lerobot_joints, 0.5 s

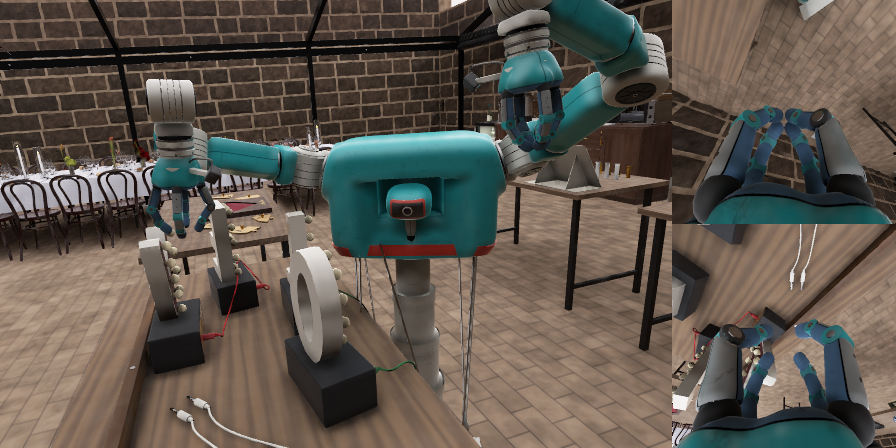R joints 91 70 -61 82 97 -115 100, 487 -387 362, -5 -12 -99, 40 -91 9, 37, tips 0 -25 123, 25 0 123, 0 25 123, -26 0 123. L joints 115 53 -70 81 -69 115 -108, 452 197 472, 6 11 -99, -97 -24 -8, 8, tips 0 11 123, 11 0 123, 0 -10 123, -10 0 123. Torso joints 459. Base. Camera 1137 29 546, -94 -20 -27, -19 98 -8
{"right_j1.pos": 90.7, "right_j2.pos": 69.7, "right_j3.pos": -61.3, "right_j4.pos": 81.9, "right_j5.pos": 96.8, "right_j6.pos": -114.8, "right_j7.pos": 99.8, "right_grip.pos": 29, "right_thumb_x.pos": 0.0, "right_thumb_y.pos": -24.9, "right_thumb_z.pos": 123.0, "right_index_x.pos": 25.3, "right_index_y.pos": 0.0, "right_index_z.pos": 123.4, "right_middle_x.pos": 0.0, "right_middle_y.pos": 25.3, "right_middle_z.pos": 122.9, "right_ring_x.pos": -25.7, "right_ring_y.pos": 0.0, "right_ring_z.pos": 122.9, "left_j1.pos": 115.5, "left_j2.pos": 52.6, "left_j3.pos": -69.5, "left_j4.pos": 80.7, "left_j5.pos": -68.5, "left_j6.pos": 115.3, "left_j7.pos": -108.1, "left_grip.pos": 6, "left_thumb_x.pos": 0.0, "left_thumb_y.pos": 11.0, "left_thumb_z.pos": 123.0, "left_index_x.pos": 10.6, "left_index_y.pos": 0.0, "left_index_z.pos": 123.3, "left_middle_x.pos": 0.0, "left_middle_y.pos": -10.2, "left_middle_z.pos": 122.8, "left_ring_x.pos": -10.3, "left_ring_y.pos": 0.0, "left_ring_z.pos": 123.1, "t1.pos": 458.7, "forward.pos": 0.0, "left.pos": 0.0, "turn_left.pos": 0.0}

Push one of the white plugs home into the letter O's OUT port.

{"right_j1.pos": 87.9, "right_j2.pos": 71.0, "right_j3.pos": -72.6, "right_j4.pos": 85.2, "right_j5.pos": 97.3, "right_j6.pos": -101.2, "right_j7.pos": 99.6, "right_grip.pos": 29, "right_thumb_x.pos": 0.0, "right_thumb_y.pos": -25.0, "right_thumb_z.pos": 123.0, "right_index_x.pos": 25.4, "right_index_y.pos": 0.0, "right_index_z.pos": 123.3, "right_middle_x.pos": 0.0, "right_middle_y.pos": 25.3, "right_middle_z.pos": 123.0, "right_ring_x.pos": -25.9, "right_ring_y.pos": 0.0, "right_ring_z.pos": 123.1, "left_j1.pos": 115.4, "left_j2.pos": 52.8, "left_j3.pos": -69.5, "left_j4.pos": 80.8, "left_j5.pos": -68.5, "left_j6.pos": 115.3, "left_j7.pos": -108.1, "left_grip.pos": 6, "left_thumb_x.pos": 0.0, "left_thumb_y.pos": 11.1, "left_thumb_z.pos": 123.0, "left_index_x.pos": 10.7, "left_index_y.pos": 0.0, "left_index_z.pos": 123.3, "left_middle_x.pos": 0.0, "left_middle_y.pos": -10.3, "left_middle_z.pos": 122.8, "left_ring_x.pos": -10.4, "left_ring_y.pos": 0.0, "left_ring_z.pos": 123.0, "t1.pos": 459.1, "forward.pos": 0.2, "left.pos": -0.5, "turn_left.pos": 0.4}
